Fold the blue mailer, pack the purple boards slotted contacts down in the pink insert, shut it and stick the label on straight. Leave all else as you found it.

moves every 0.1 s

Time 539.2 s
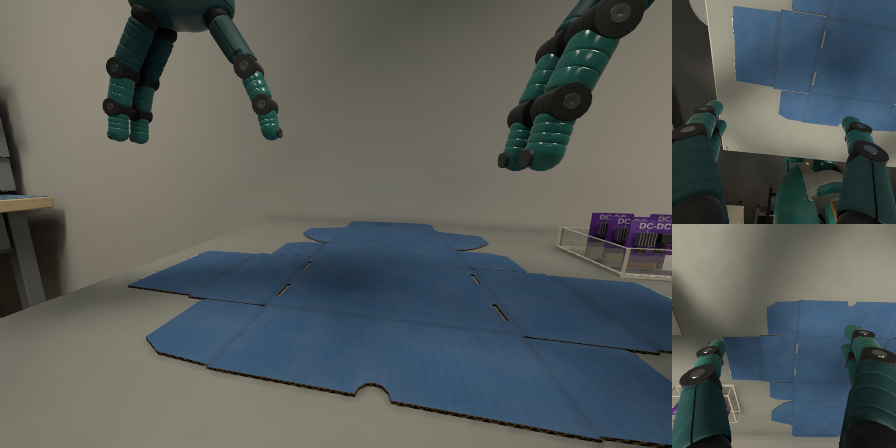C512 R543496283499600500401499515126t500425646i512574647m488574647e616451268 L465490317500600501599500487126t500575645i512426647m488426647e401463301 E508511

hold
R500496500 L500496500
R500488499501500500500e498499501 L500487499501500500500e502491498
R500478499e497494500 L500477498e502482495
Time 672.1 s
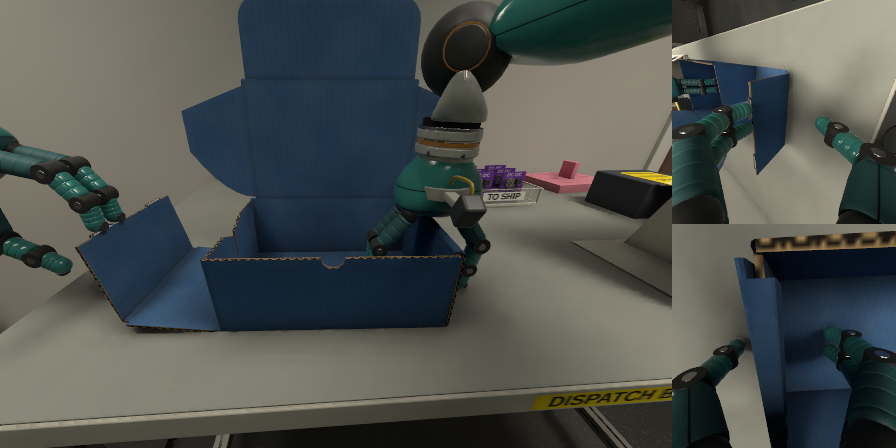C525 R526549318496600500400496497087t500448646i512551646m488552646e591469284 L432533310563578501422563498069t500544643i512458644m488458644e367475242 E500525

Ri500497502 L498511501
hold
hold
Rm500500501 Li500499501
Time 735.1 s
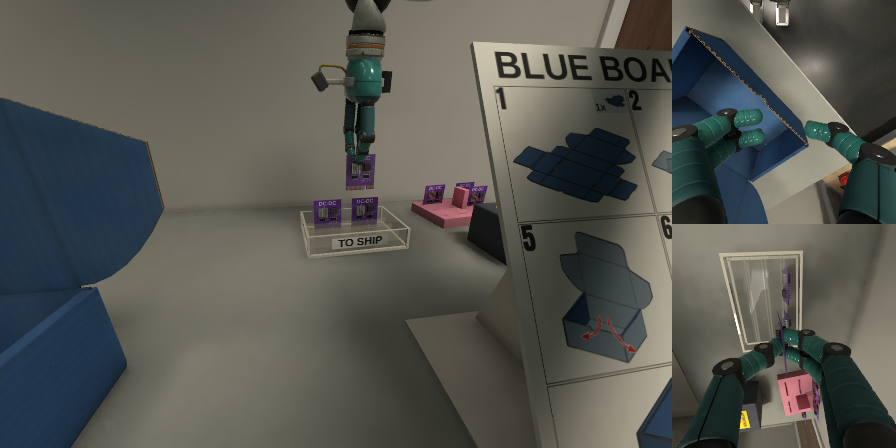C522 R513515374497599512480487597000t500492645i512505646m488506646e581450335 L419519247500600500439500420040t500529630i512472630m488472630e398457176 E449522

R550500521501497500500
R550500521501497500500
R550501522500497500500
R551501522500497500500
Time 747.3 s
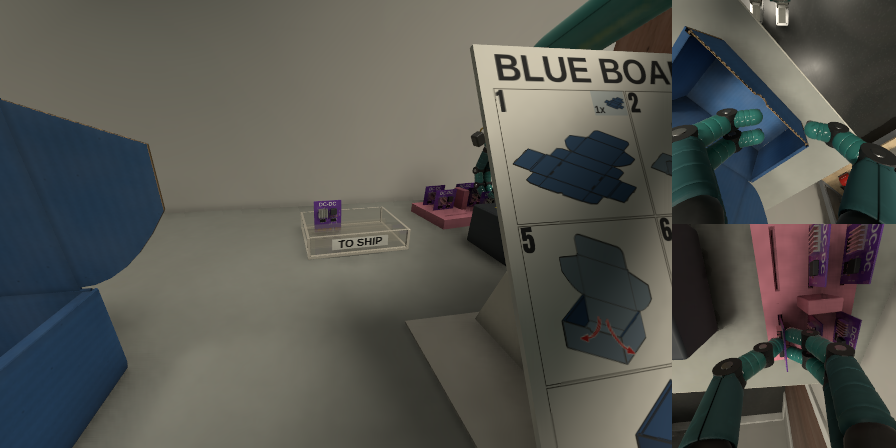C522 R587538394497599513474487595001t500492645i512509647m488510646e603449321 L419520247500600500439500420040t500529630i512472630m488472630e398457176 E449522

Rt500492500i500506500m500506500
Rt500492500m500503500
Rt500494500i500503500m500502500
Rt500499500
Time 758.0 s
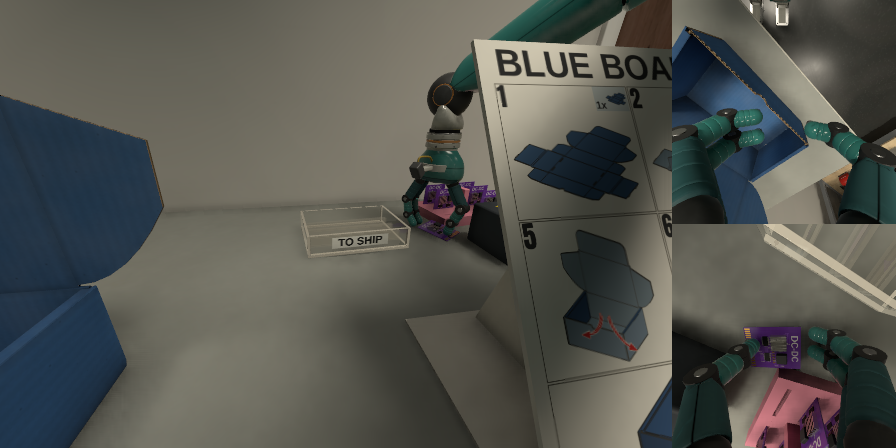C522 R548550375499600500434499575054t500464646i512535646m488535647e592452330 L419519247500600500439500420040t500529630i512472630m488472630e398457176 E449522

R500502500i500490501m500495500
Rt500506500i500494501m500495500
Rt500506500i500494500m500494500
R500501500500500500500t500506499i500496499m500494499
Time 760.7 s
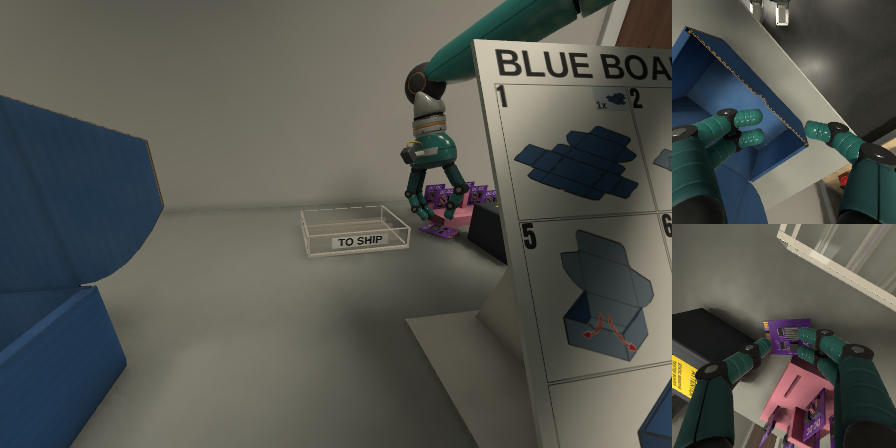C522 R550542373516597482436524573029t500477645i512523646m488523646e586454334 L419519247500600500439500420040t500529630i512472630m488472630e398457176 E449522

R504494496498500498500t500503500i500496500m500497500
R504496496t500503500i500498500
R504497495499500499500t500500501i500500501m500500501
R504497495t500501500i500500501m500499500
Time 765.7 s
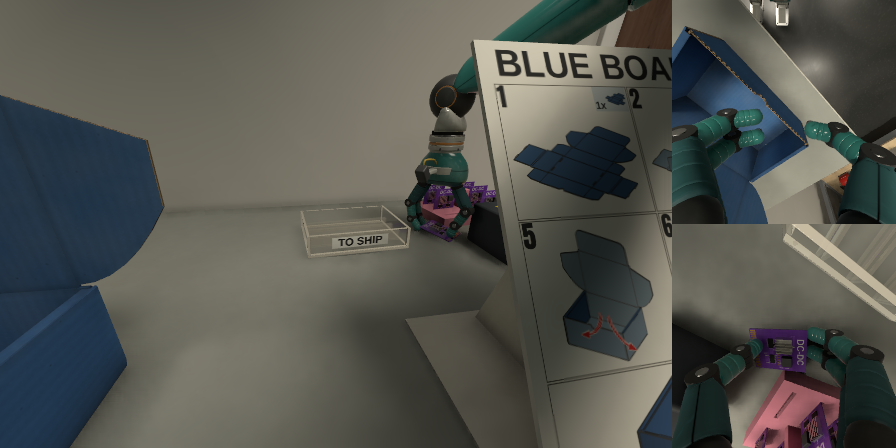C522 R550551373501600500429501571048t500467645i512532646m488532647e594452329 L419519247500600500439500420040t500529630i512472630m488472630e398457176 E449522

R501502500499499499500
R501501500497499497500m500498500
R500500500495500495500t500502500i500497500
R500499500494501494500t500499500i500499500m500499500
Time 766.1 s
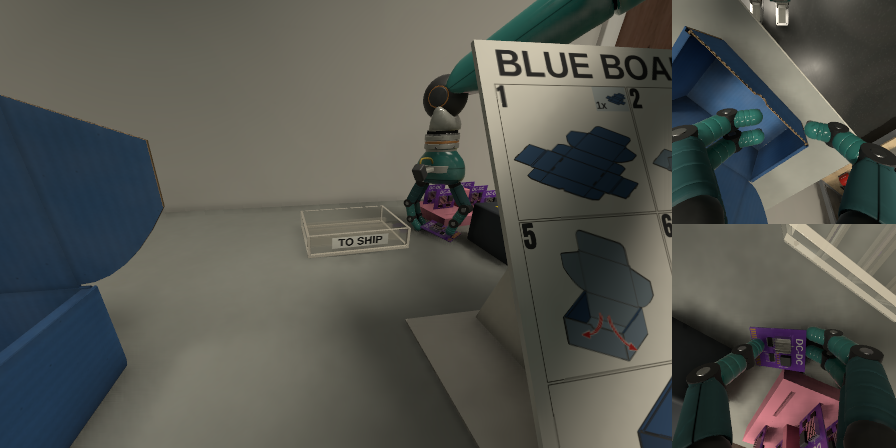C522 R550550373505600495429507570045t500469645i512531646m488531647e592452330 L419519247500600500439500420040t500529630i512472630m488472630e398457176 E449522

R500499500493500493500i500499500
R499498501493500493500
R499498501492500492500i500499500m500499500
R499498501491500491500
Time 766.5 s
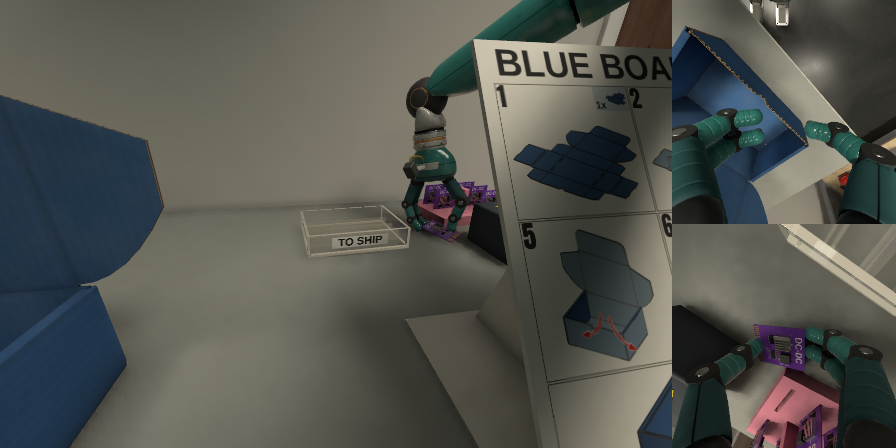C522 R550549373516597484431523568046t500468645i512531646m488531646e586455334 L419519247500600500439500420040t500529630i512472630m488472630e398457176 E449522

R498497501492500491500
R498498501492500492500
R498498501493500493500e480506508
R499498501494500494500
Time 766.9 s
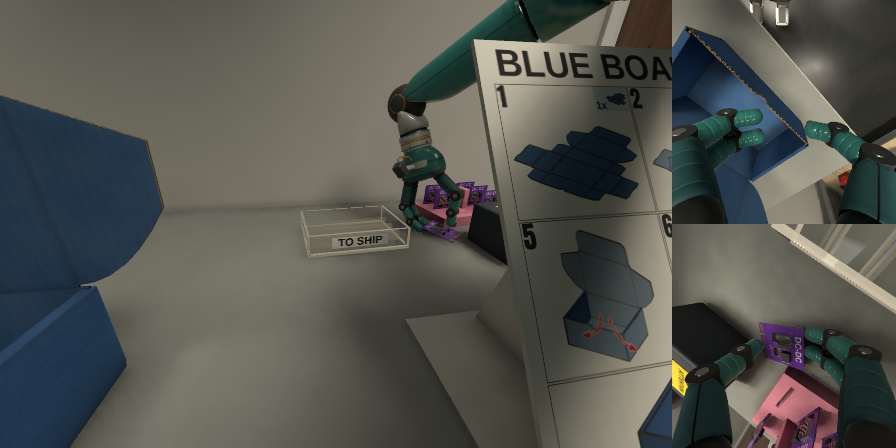C522 R549548374527593473434538565046t500468645i512530646m488531646e577459338 L419519247500600500439500420040t500529630i512472630m488472630e398457176 E449522

R499498501496500495500
R500500500498500497500
hold
hold
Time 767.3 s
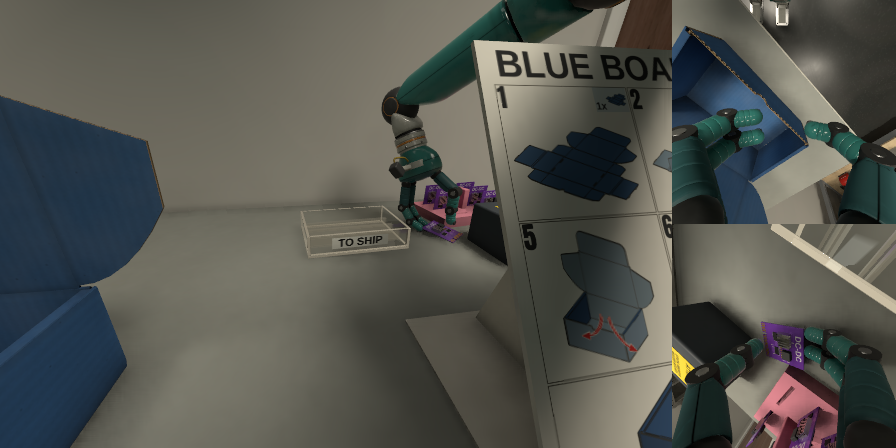C522 R549548374530591471436542564046t500468645i512530646m488531646e573460340 L419519247500600500439500420040t500529630i512472630m488472630e398457176 E449522

hold
hold
R501501501
hold
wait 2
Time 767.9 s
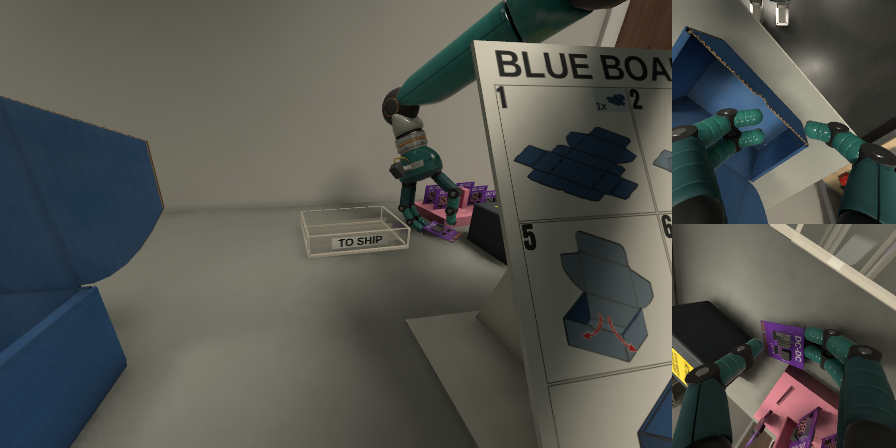C522 R549548374530591471436542564046t500468645i512530646m488531646e573460340 L419519247500600500439500420040t500529630i512472630m488472630e398457176 E449522

R500500499503500503500i500501500m500501500
R500501499507500507500t500498500i500503500m500503500
R501501499509500510500
R502502498510500511500t500496500i500504500m500504500
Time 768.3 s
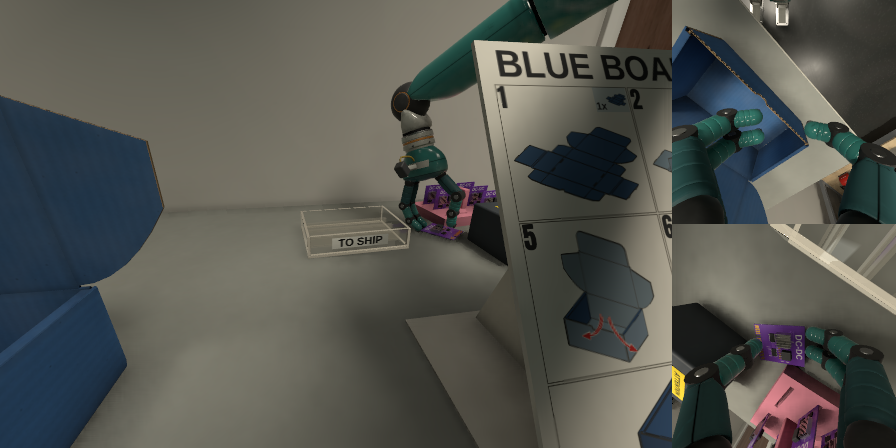C522 R549548374522595479432530567049t500467645i512532646m488533646e580457337 L419519247500600500439500420040t500529630i512472630m488472630e398457176 E449522

R502503498510500511500
R501503499510500510500
R500502499509500509500
R500502499507500508500i500501500
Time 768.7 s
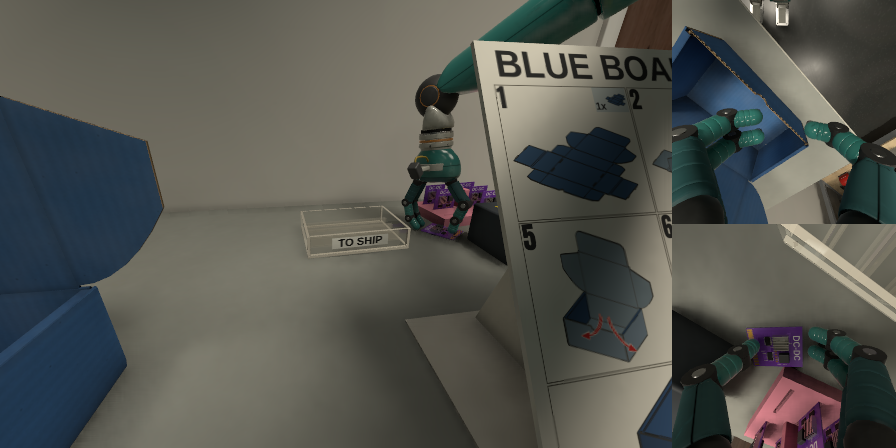C522 R549550373507600493429509570054t500464645i512535646m488535646e590453331 L419519247500600500439500420040t500529630i512472630m488472630e398457176 E449522

R501503500506500506500
R501503499505500505500
R501502499504500504500
R500502500503500503500
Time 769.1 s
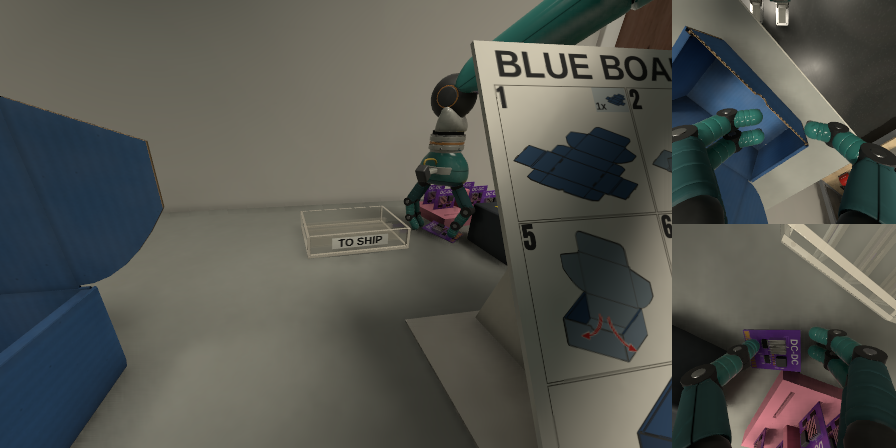C522 R549550373499600501429498570055t500463645i512535646m488535646e594451328 L419519247500600500439500420040t500529630i512472630m488472630e398457176 E449522

R498502501
R496503503t500500501
R494503504
R494503504t500502501
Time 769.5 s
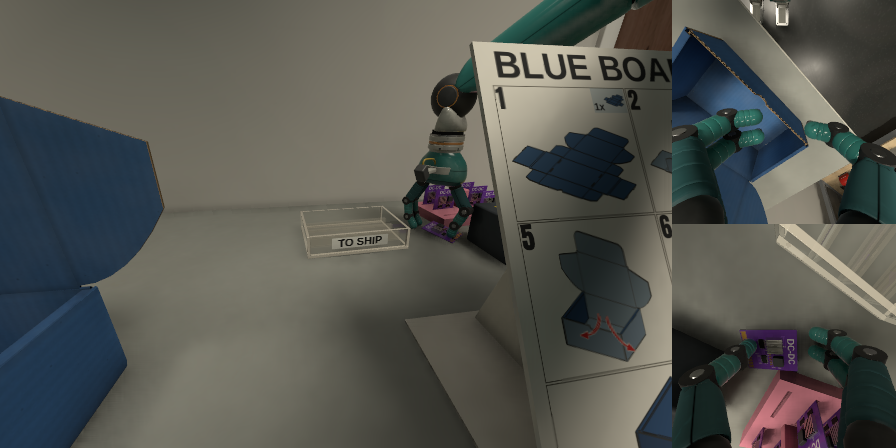C522 R548550374498600502429497570058t500460646i512535646m488535646e594452329 L419519247500600500439500420040t500529630i512472630m488472630e398457176 E449522

R495502503500500500500t500504500
R496501502499500499500t500503500
R497499502498500498500t500506499i500497500m500497500
R498497502497500498500t500508499i500495500m500495500
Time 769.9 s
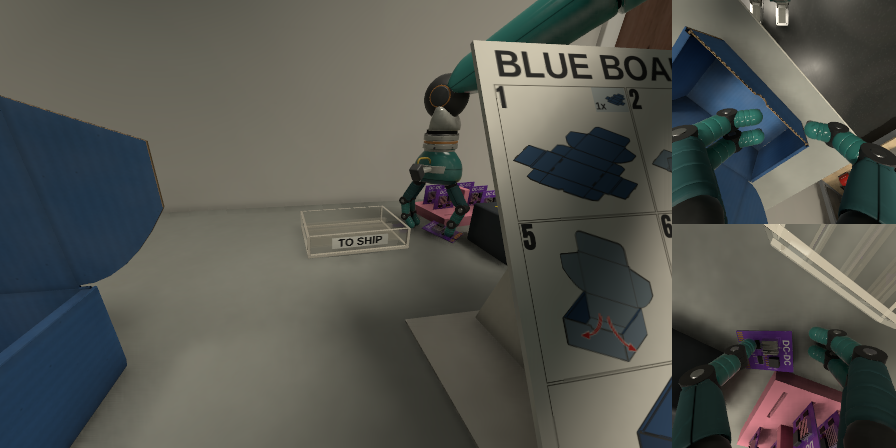C522 R547550375500600500429500570058t500460646i512535646m488535646e592452330 L419519247500600500439500420040t500529630i512472630m488472630e398457176 E449522

R501497500t500505500i500497500m500497500
R503499498t500499500i500502500m500502500
R503500499t500496500i500505500m500505500
Rt500496500i500505500m500505500
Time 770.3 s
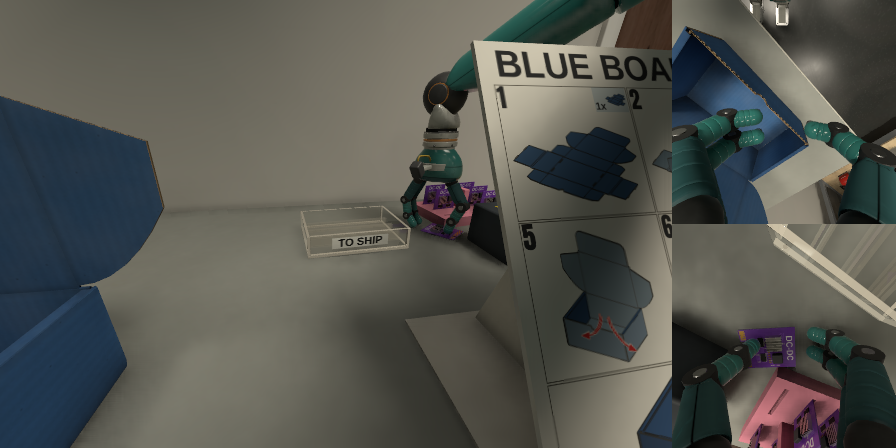C522 R548549375502600498429502570053t500463645i512534646m488534646e592452330 L419519247500600500439500420040t500529630i512472630m488472630e398457176 E449522

hold
hold
R503500497500499500500t500501500i500500501m500499500
R505501494t500505500i500496500m500496500
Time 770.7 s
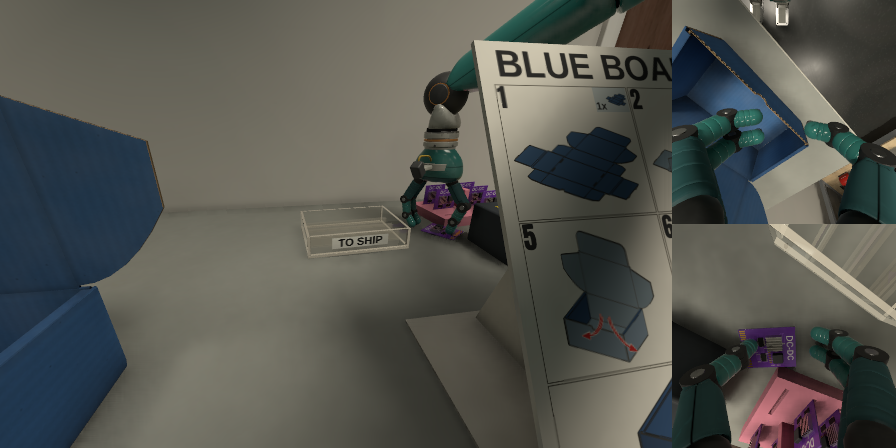C522 R548549374502600498428502570058t500462645i512537647m488537646e592452330 L419519247500600500439500420040t500529630i512472630m488472630e398457176 E449522

R504503495501499500500t500503500i500497500m500498500
R502505498t500506499i500495499m500496499
R500506500500500501500t500499500i500499500m500500501
R500506500500500501500t500499500i500501500m500501500
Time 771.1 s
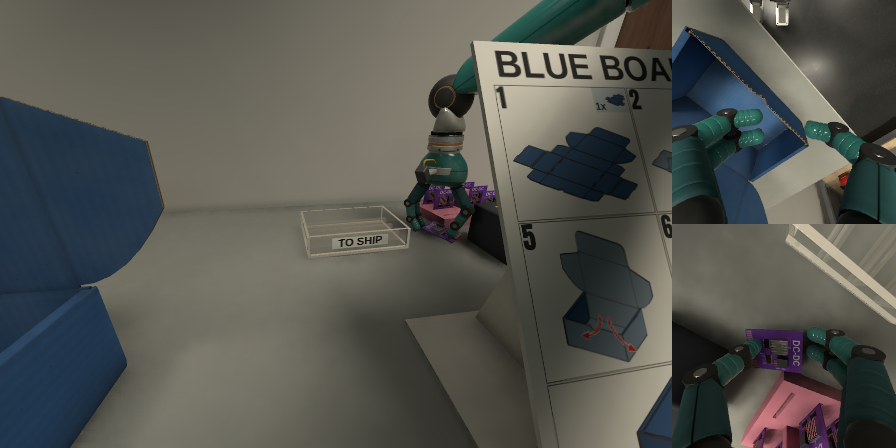C522 R549551373501600499428501569051t500466645i512533646m488533646e593452329 L419519247500600500439500420040t500529630i512472630m488472630e398457176 E449522

hold
Rt500499501
Rt500498501
Ri500502501
Rt500499501i500500501m500500501
R501505499500500500500t500503500i500497500m500497500
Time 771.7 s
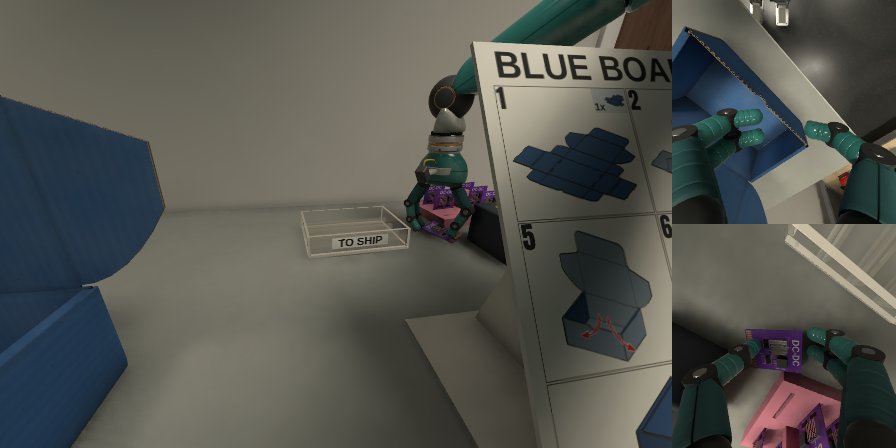C522 R549551373501600499428501569051t500465645i512533646m488534646e593452329 L419519247500600500439500420040t500529630i512472630m488472630e398457176 E449522

R501505499499500499500t500508499i500494499m500494499
R502505498t500515497i500489498m500488498
Rt500516497i500488498m500488498
R502505498t500519495i500487497m500487497
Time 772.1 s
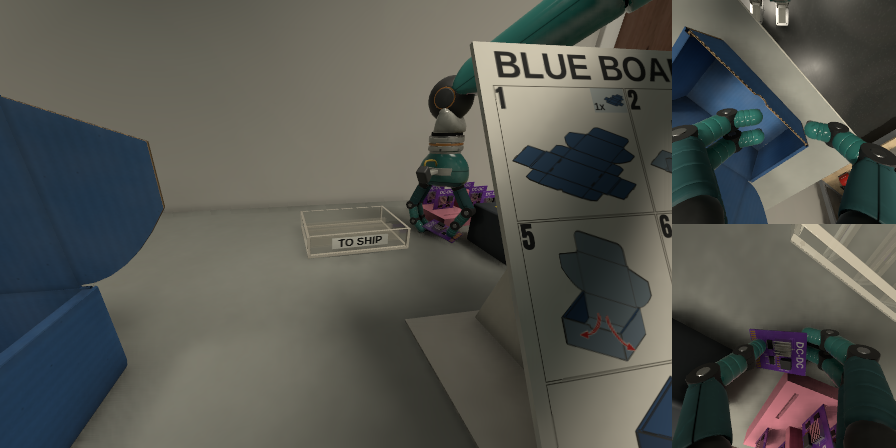C522 R550551372502600498428503569036t500472644i512526645m488526645e593452329 L419519247500600500439500420040t500529630i512472630m488472630e398457176 E449522

Rt500513497i500492498m500492498
R500504500t500505499i500498500m500499500
hold
R500503500t500500501i500502501m500501501
R501503500500500500500t500497502i500504502m500503502
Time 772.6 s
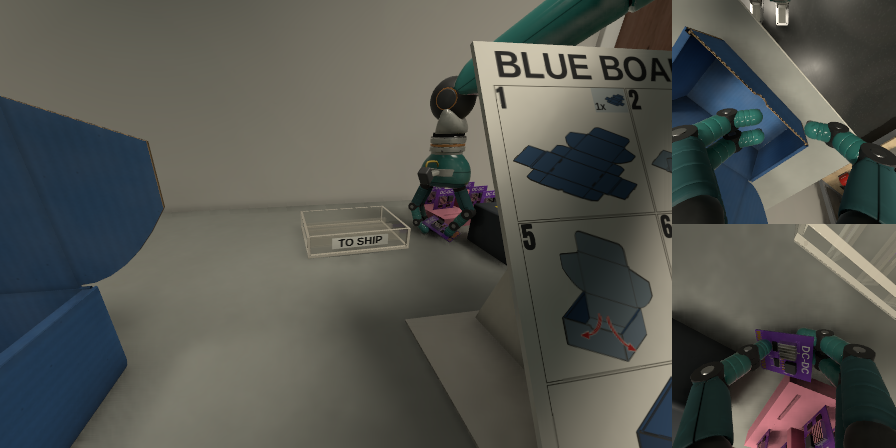C522 R551551372502600498428503569027t500478643i512522645m488522645e594452329 L419519247500600500439500420040t500529630i512472630m488472630e398457176 E449522

Rt500495503i500505502m500504502
Rt500494503i500505502m500504502
Rt500493503i500505502m500505502
Rt500492503i500506502m500505502
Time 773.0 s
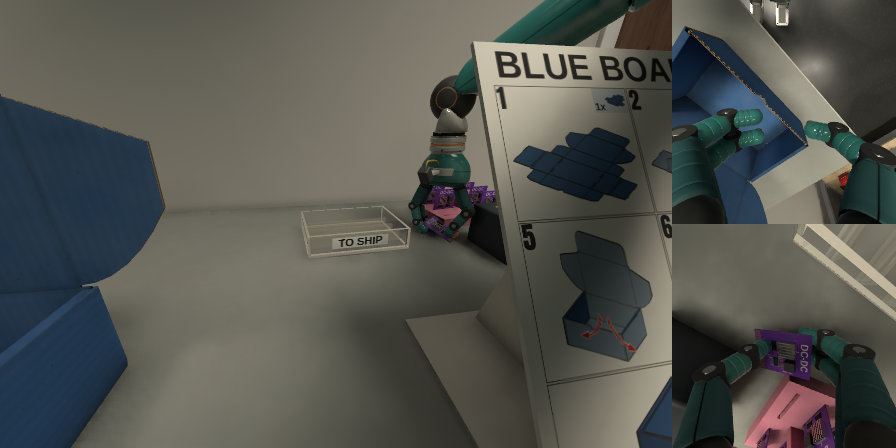C522 R551551372502600498428503569029t500477644i512523646m488524646e594452329 L419519247500600500439500420040t500529630i512472630m488472630e398457176 E449522

Rt500492503i500506502m500506502
R501505499t500491503i500506502
R501505499t500491502m500506501
R501502500498500498500t500491502i500506501m500506501
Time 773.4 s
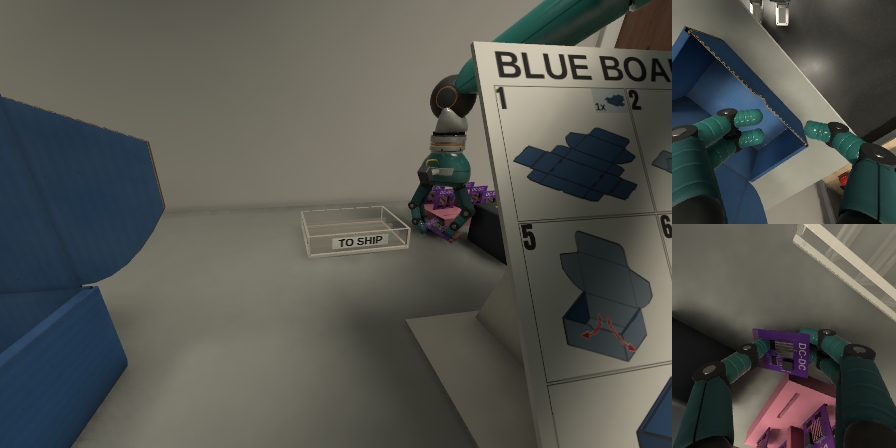C522 R551551372502600498428503569036t500473646i512526647m488526647e594452329 L419519247500600500439500420040t500529630i512472630m488472630e398457176 E449522

R501499501496500496500t500491502i500506501
R501497501494500494500i500505501
R500496500493500493500t500502500
R500495500493500493500t500505499i500499500m500499500
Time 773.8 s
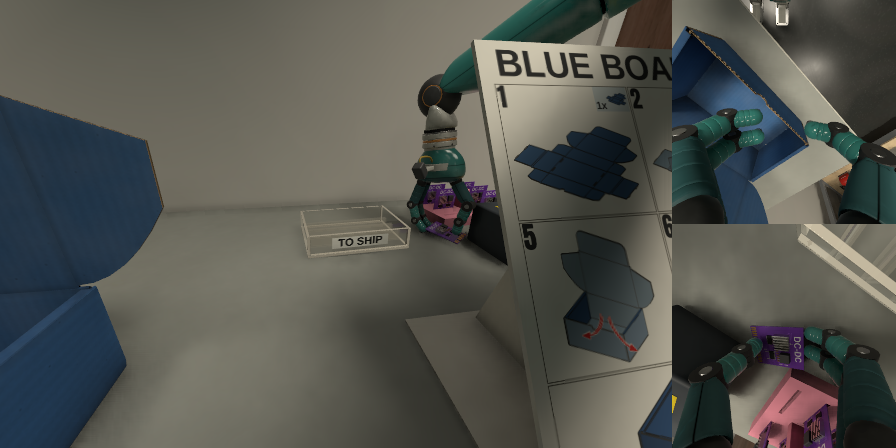C522 R551549372511599489429516568046t500468647i512531648m488530647e590453331 L419519247500600500439500420040t500529630i512472630m488472630e398457176 E449522

R501493499494500493500i500497499m500497499
R502492498496500495500t500503499i500496499m500496499
R503493498497500497500t500502499
R503494497
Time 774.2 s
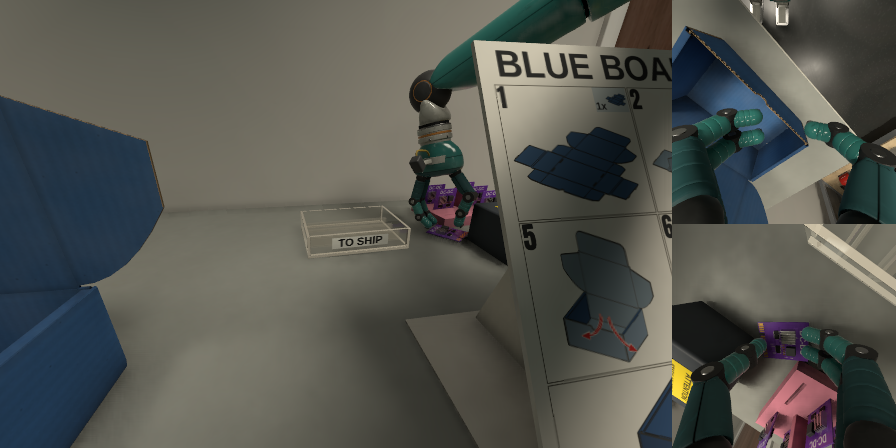C522 R552546371518597483430525567038t500472646i512527647m488527646e587454333 L419519247500600500439500420040t500529630i512472630m488472630e398457176 E449522

R502495497t500503500i500497500m500497500
R503494497t500504499i500497499
R503494498t500503500i500497500m500497500
R501495499t500503499
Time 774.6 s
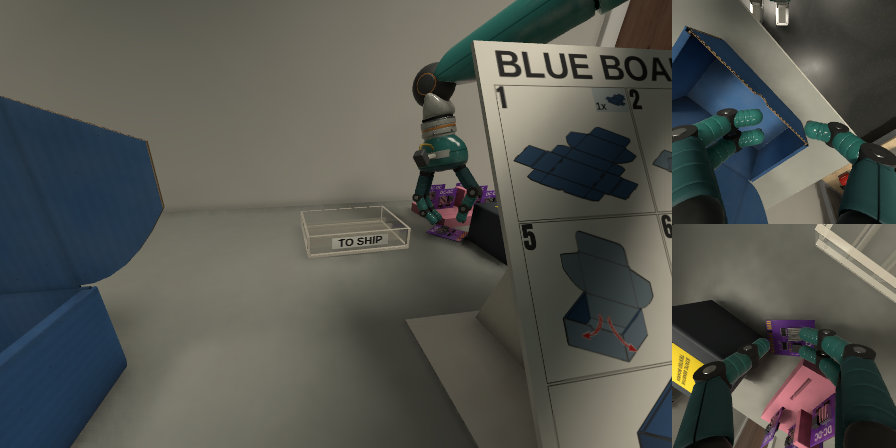C522 R553543370518597483430525567032t500476645i512524646m488524646e589453332 L419519247500600500439500420040t500529630i512472630m488472630e398457176 E449522

R500496500t500507498i500494499m500495499
R500496500t500501500i500499500m500499500
R500496500t500503499i500497499m500497499
R500496499t500500502i500498501m500498501
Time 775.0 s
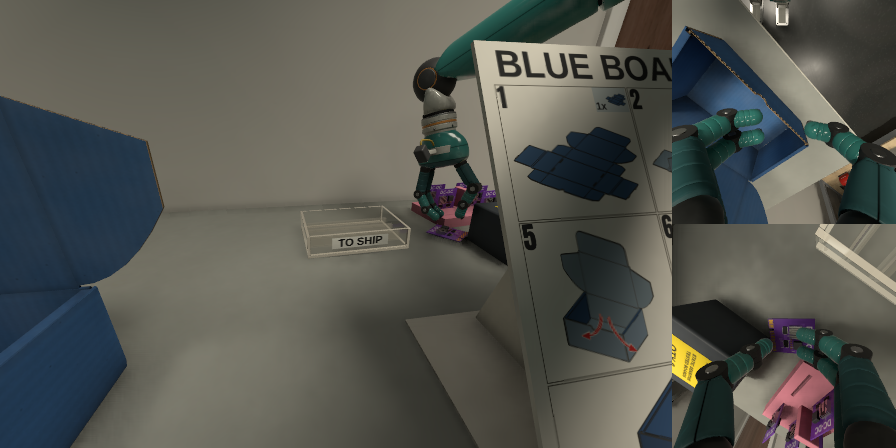C522 R553541370518597483430525567025t500479644i512521646m488521646e590453331 L419519247500600500439500420040t500529630i512472630m488472630e398457176 E449522

R501496499t500503501i500496501m500496501
R501497500
R500498500i500498500m500498500
Rt500507498i500494498m500494498
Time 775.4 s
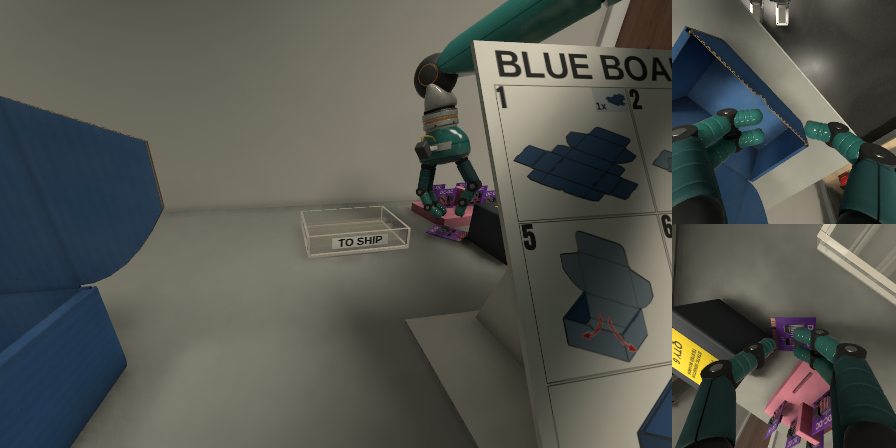C522 R554540369518597483430525567019t500482645i512518647m488518647e590452331 L419519247500600500439500420040t500529630i512472630m488472630e398457176 E449522

Rt500502499i500497499m500497499
Rt500499500i500499500m500499500
Rt500497501
R500500500501500500500t500496501i500504501m500503501
R498502501504501503500
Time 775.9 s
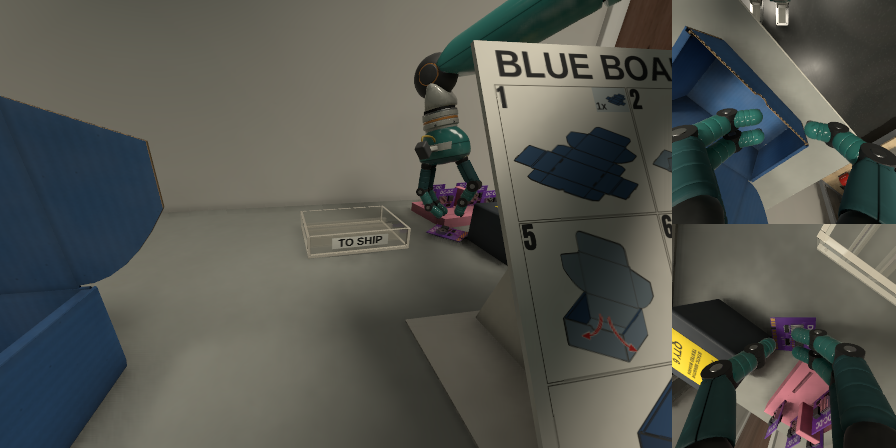C522 R554540369518597483430524567017t500482645i512516646m488516646e591452331 L419519247500600500439500420040t500529630i512472630m488472630e398457176 E449522

R497504502507503507500t500496500i500505500m500505500
R497507501507504507500t500495500i500505500m500505500
R498508501505504505500
R498508501504504504500t500494500i500506500m500507500
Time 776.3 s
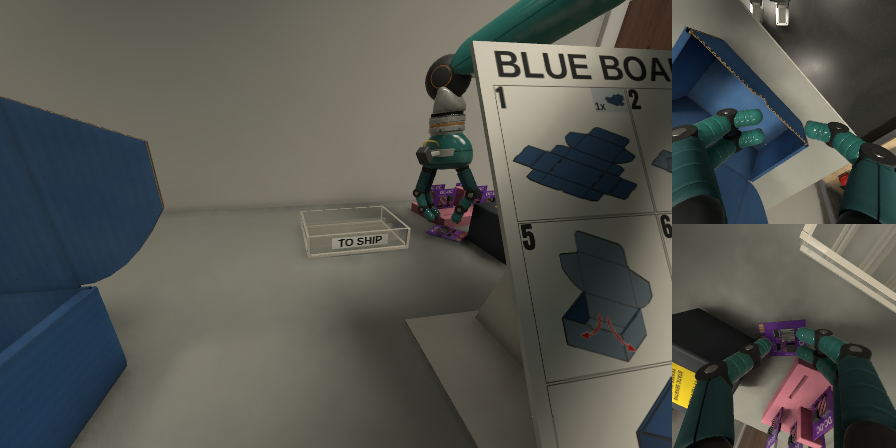C522 R552543370507599492433511573029t500477645i512522647m488522647e594451328 L419519247500600500439500420040t500529630i512472630m488472630e398457176 E449522

R498508502504503504500t500496500i500504500m500504500
R497508502503501503500t500492500i500508500m500508500
R497508502502500502500
R498508501m500505500
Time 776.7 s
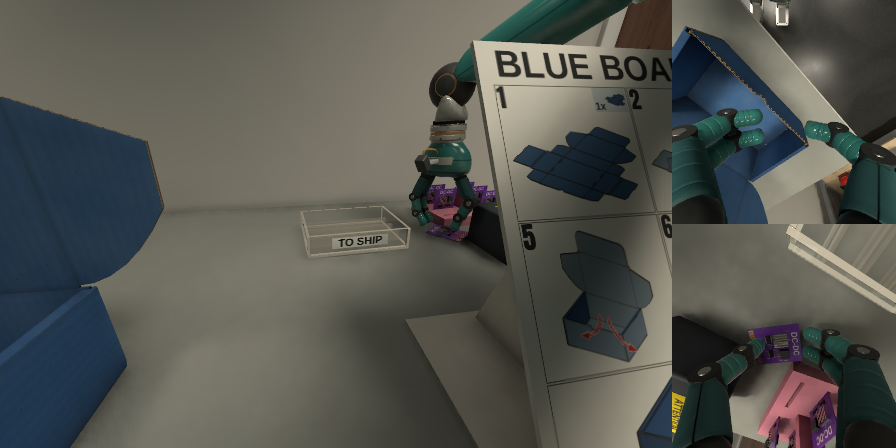C522 R551546371504600496434505575042t500470645i512529647m488529647e595451328 L419519247500600500439500420040t500529630i512472630m488472630e398457176 E449522

R500508500
R501508500
R501508500
R500506500
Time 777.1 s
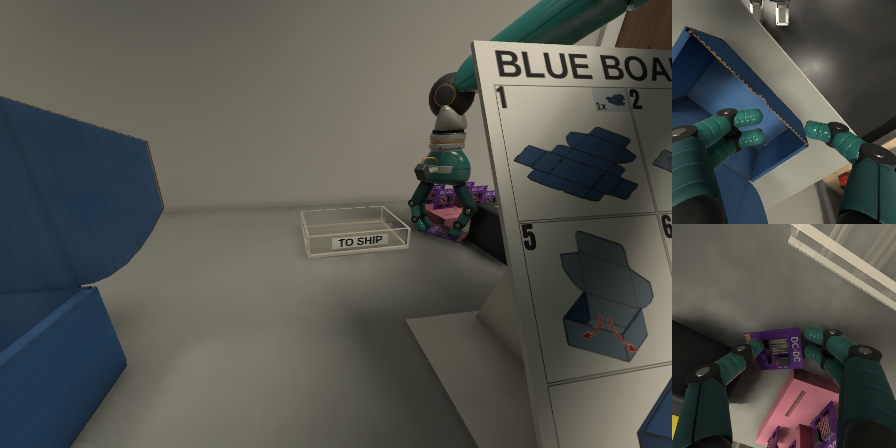C522 R551550371504600496434505575046t500468645i512531647m488531647e594452329 L419519247500600500439500420040t500529630i512472630m488472630e398457176 E449522

R499505500
hold
hold
Ri500502500
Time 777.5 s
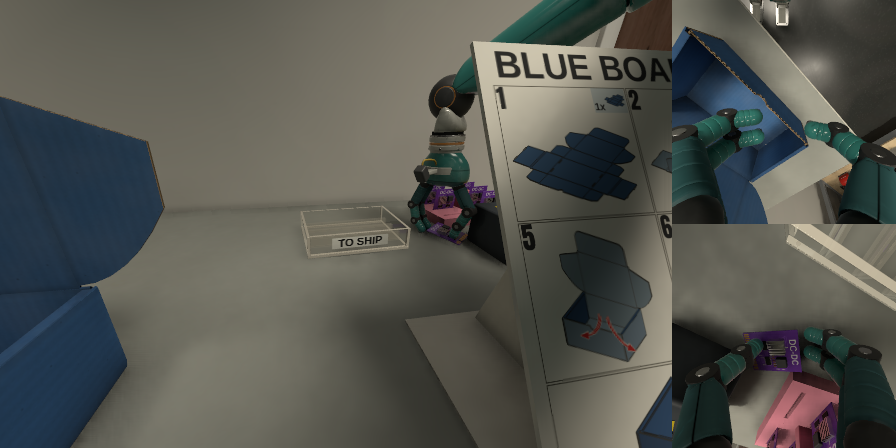C522 R551551372503600497434505575045t500468645i512530646m488530646e593452329 L419519247500600500439500420040t500529630i512472630m488472630e398457176 E449522

R500503499
Ri500501500m500501500
R501503499t500504499i500498500m500497500
R502503498499501499500t500509498i500494499m500494499
R503503497t500513497i500490498m500490498
R503502497498500499500t500512497i500490498m500490498
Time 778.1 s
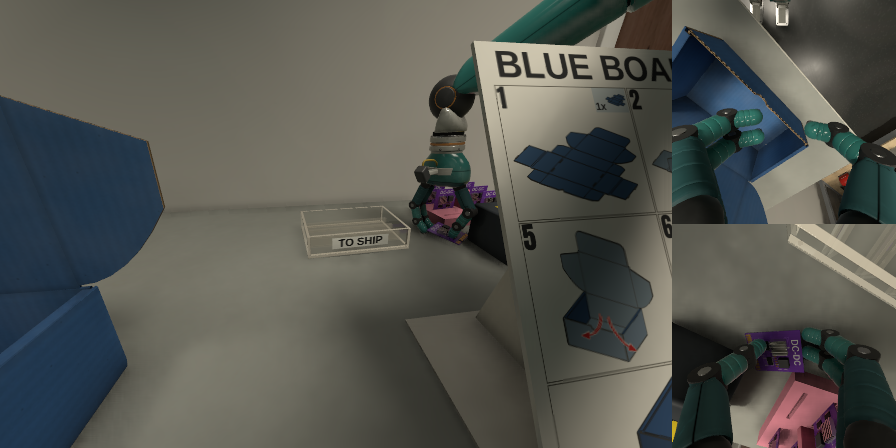C522 R551551371504600496434505575037t500473644i512526645m488527646e594452329 L419519247500600500439500420040t500529630i512472630m488472630e398457176 E449522

R503502497497500498500t500512497i500491498m500490498
R502502498497500498500t500511497m500490498
R502501498498499498500t500512497i500491498m500490498
R502501499498499497500i500492499m500491498
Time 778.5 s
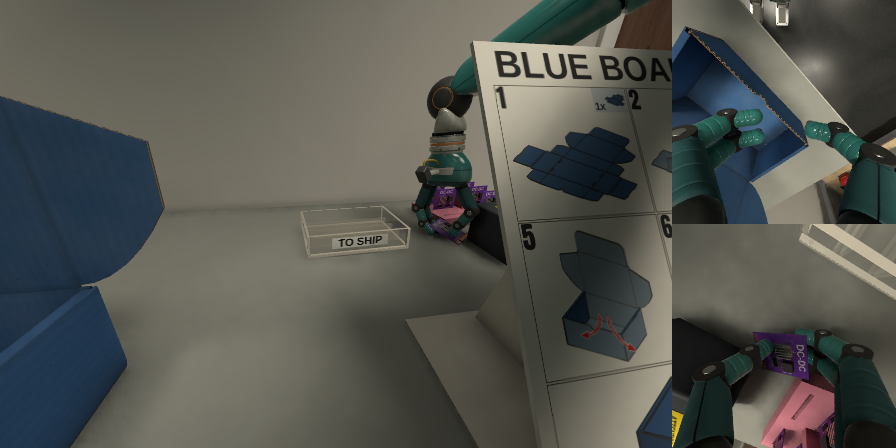C522 R552551370507599492434511575022t500480642i512519644m488520645e593452330 L419519247500600500439500420040t500529630i512472630m488472630e398457176 E449522

R502500499497499497500t500510498i500493499m500492498
R502500499496498497500t500509498i500494499m500491498
R502500499496498496500t500508498i500494499m500490498
R501499500495497495500m500489498
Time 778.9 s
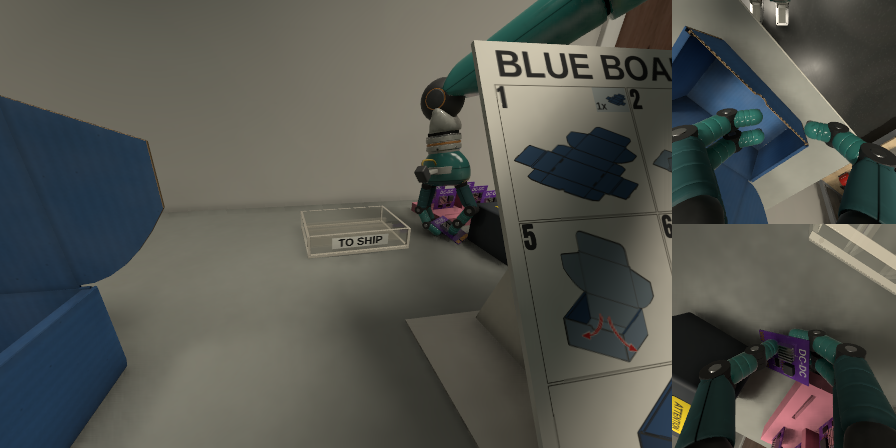C522 R553550369513598486433519572012t500486642i512512643m488517645e590454331 L419519247500600500439500420040t500529630i512472630m488472630e398457176 E449522

R500498501494497495500t500504500i500498501m500492499e487502507 Le500500501
R499498501494498494500t500500501i500500501m500496500
R499497501495498494500t500498502i500502501m500498500
R500498500495498494500t500498502i500502502m500499501
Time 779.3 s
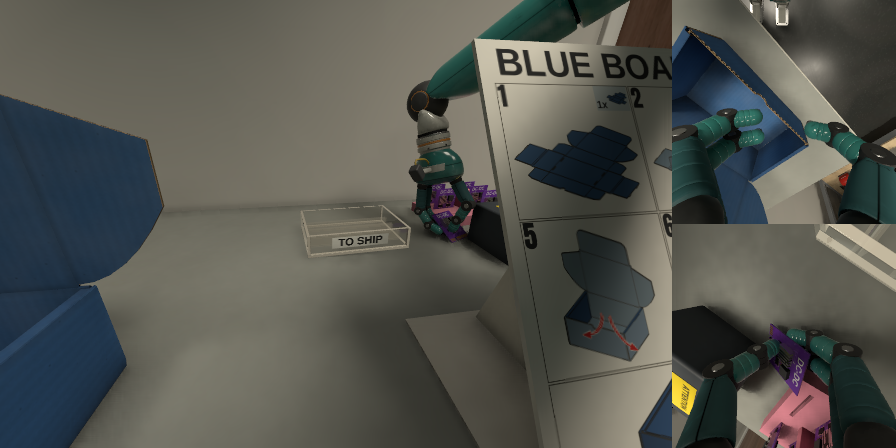C522 R554549369522595479433530567008t500487642i512511644m488513645e585455335 L419519247500600500439500420040t500529630i512472630m488472630e398457176 E449522

Rt500498502i500503502m500501501
R500500500499500499500t500498501
R500500500t500495501i500505500m500505500
hold
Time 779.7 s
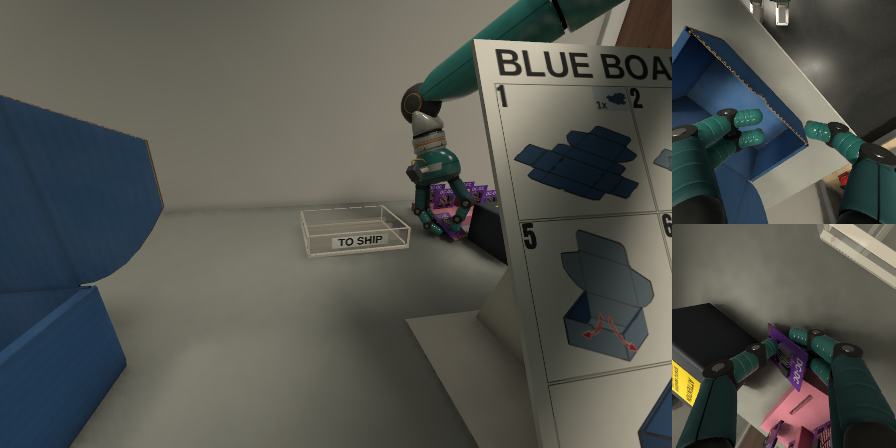C522 R554549369525594476433534566013t500484644i512514646m488515646e583456336 L419519247500600500439500420040t500529630i512472630m488472630e398457176 E449522

Rt500495501i500506501m500505501
hold
hold
Ri500501500m500501500
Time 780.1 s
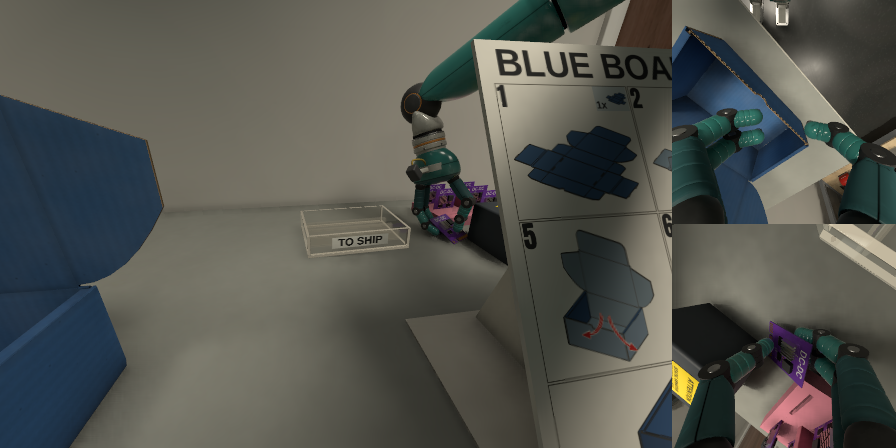C522 R554549369525594476433534566023t500480645i512520647m488519647e583456336 L419519247500600500439500420040t500529630i512472630m488472630e398457176 E449522

hold
R500499500t500497500i500502500m500502500
R502497498503503503500m500502500
R504495496506505506500
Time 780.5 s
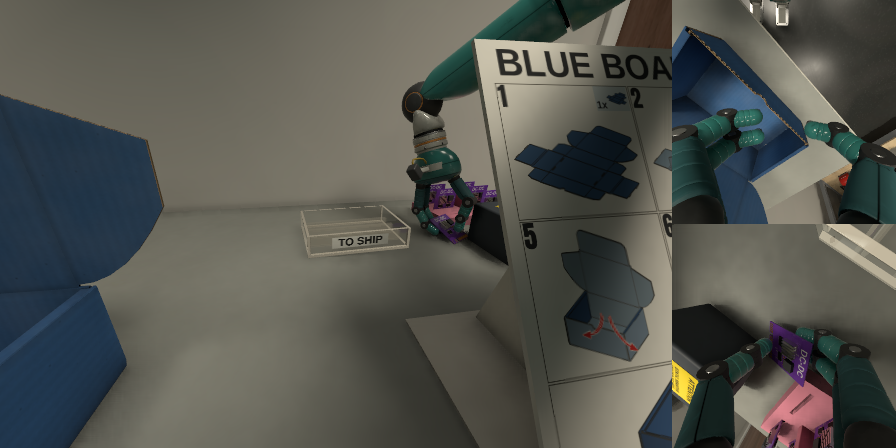C522 R554548369523595477434532567027t500478645i512521647m488521647e584455335 L419519247500600500439500420040t500529630i512472630m488472630e398457176 E449522

R504494495508506507500
R503495496508506507500
R503496496508505507500
R502496497507505506500
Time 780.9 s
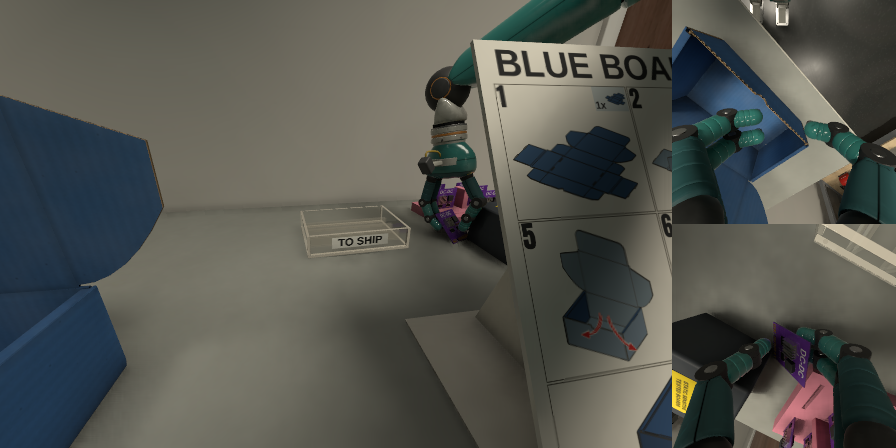C522 R555546367511599488437516576028t500477645i512522647m488522647e594451328 L419519247500600500439500420040t500529630i512472630m488472630e398457176 E449522

R502496497504503504500
R501495498502501502500
R501494499499501500500
R501493499497500498500i500499500m500499500
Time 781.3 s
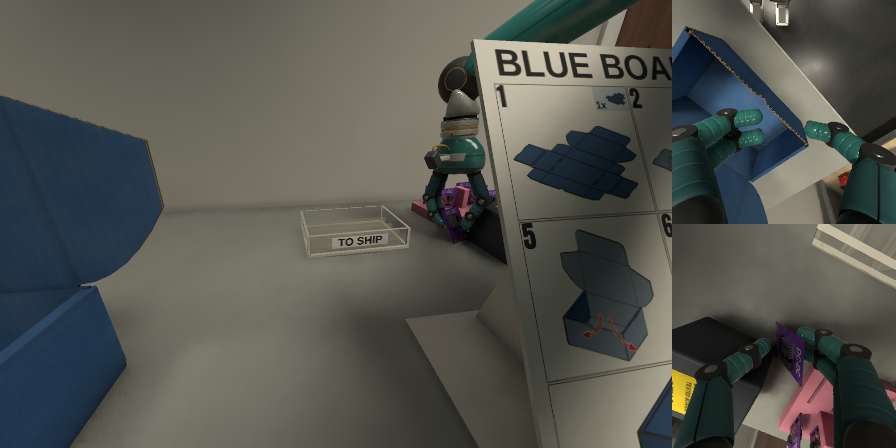C522 R555544366507599491439512579028t500477645i512522647m488522647e597449326 L419519247500600500439500420040t500529630i512472630m488472630e398457176 E449522

R501494500496500496500t500504499i500496499m500496499
R500494501495500496500t500504500i500496500m500496500
R500494500495500496500t500503499i500498499m500497499
R500495500496500497500t500508498i500494498m500493498
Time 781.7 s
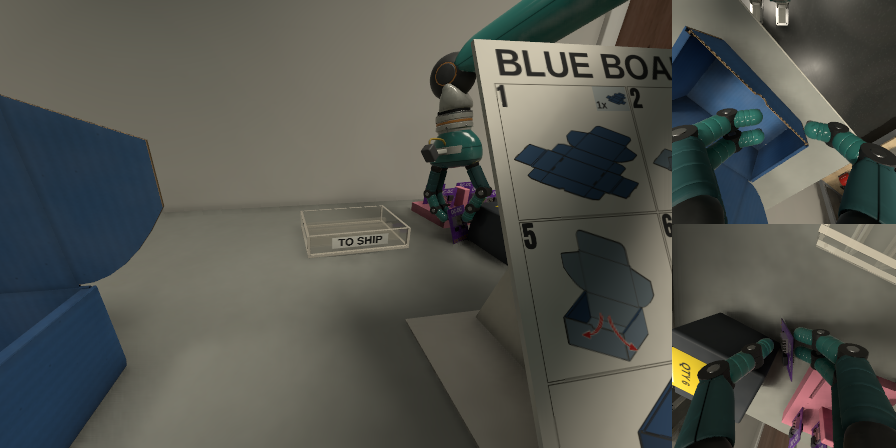C522 R556541366513598484440520577022t500480645i512519646m488519647e595450327 L419519247500600500439500420040t500529630i512472630m488472630e398457176 E449522

R500496500497500498500t500501500i500499500m500498500
Rt500505499i500496499m500495499
R500499499499500499500t500499501i500501501m500500501
Rt500497502i500502501m500502501
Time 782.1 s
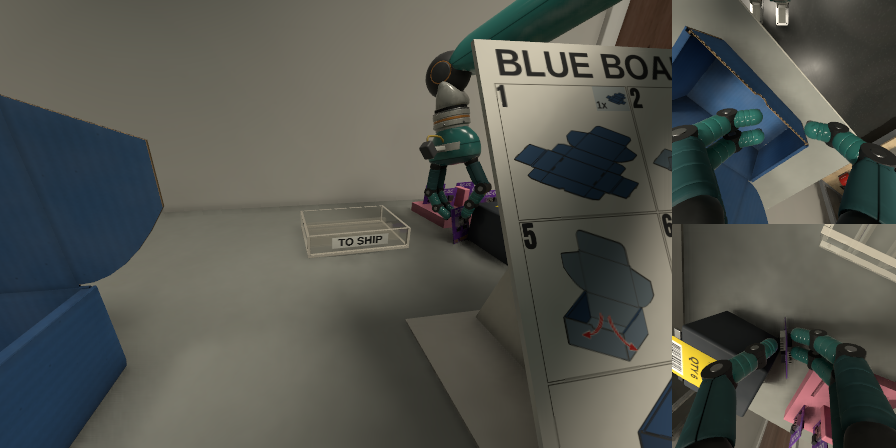C522 R556540366515597481440524577014t500484644i512515645m488515646e594450328 L419519247500600500439500420040t500529630i512472630m488472630e398457176 E449522

hold
hold
Rt500499500
Rm500501500
